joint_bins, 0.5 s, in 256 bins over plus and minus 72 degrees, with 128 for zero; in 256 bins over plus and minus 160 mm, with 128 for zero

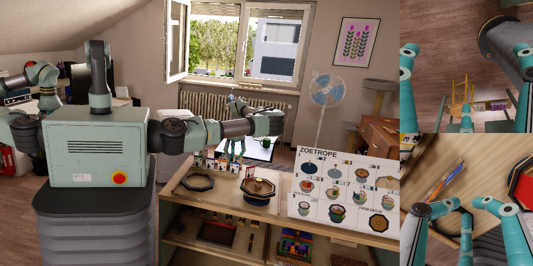R joints 115 80 -120 99 -118 103 -9, 404 -515 1025, -1 0 -100, -100 9 1, 22, tips 0 -19 146, 16 10 146, -17 10 146. L joints 101 60 -73 128 -121 136 -70, 355 280 1161, 0 0 -100, 0 -100 0, 142, tips 0 82 147, 71 -41 147, -71 -41 147. Torso joints 436. Base. Camera -808 -203 1588, 93 -11 -34, -10 -99 6

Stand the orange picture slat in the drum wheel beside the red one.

114 115 133 119 134 116 157 40 128 128 128 128 128 128 128 128 128 128 128 128 128 128 128 128 255 128 128 128 128 128 128 128 128 128 128 128 128 128
